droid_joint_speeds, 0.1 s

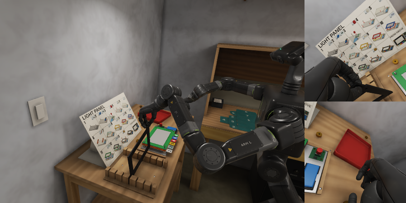R joints 86 39 -90 106 48 -83 84, 525 -159 121, 0 0 -100, 97 -25 1, 18, tips 17 24 107, 17 70 107, 6 43 74, -10 41 66, -22 39 59. L joints 64 42 -38 95 44 -93 35, 572 291 222, 3 0 -100, -99 -11 -3, 0, tips 15 -39 124, 22 -53 125, 4 -54 126, -12 -48 122, -27 -49 109. Torso joints 359. Base. Camera 217 967 656, 41 -83 -37, -88 -47 6

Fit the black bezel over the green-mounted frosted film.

[0.00, 0.00, 0.00, 0.00, 0.00, 0.00, 0.00, 0.81, 0.000, 0.000, 0.000, 0.000, 0.000, 0.000, 0.000, 0.000, 0.000, 0.000, 0.000, 0.000, 0.000, 0.000, 0.000, -0.14, 0.17, -0.18, 0.64, -0.37, 0.34, 0.39, 1.00, 0.000, 0.000, 0.000, 0.000, 0.000, 0.000, 0.000, 0.000, 0.000, 0.000, 0.000, 0.000, 0.000, 0.000, 0.000, -0.001, 0.000, 0.000, 0.00]
